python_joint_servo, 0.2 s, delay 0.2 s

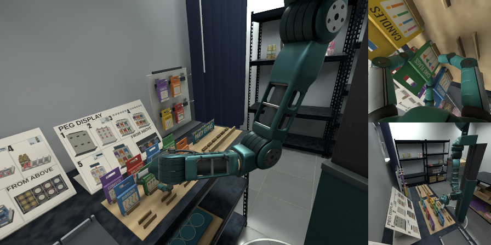R joints -88 16 88 -68 -100 -65, 270 424 57, 54 31 -78, -78 55 -31, 65, tips 0 -46 152, 25 15 149, -40 23 152. Torso joints 693. Base. Camera -236 462 462, 88 -31 -37, -37 -92 -11
arm.servo_j([-1.541, 0.282, 1.537, -1.190, -1.753, -1.142])
arm.gripper.move(0.065)
arm.move_thumb(0.000, -0.046, 0.152)
arm.move_index(0.025, 0.015, 0.149)
arm.move_middle(-0.040, 0.023, 0.152)
torso.move(0.693)
base.move(0.000, 0.000, 0.000)

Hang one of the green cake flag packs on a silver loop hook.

arm.servo_j([-1.541, 0.302, 1.657, -1.216, -1.804, -1.276])
arm.gripper.move(0.049)
arm.move_thumb(0.000, -0.033, 0.150)
arm.move_index(0.024, 0.014, 0.149)
arm.move_middle(-0.024, 0.014, 0.149)
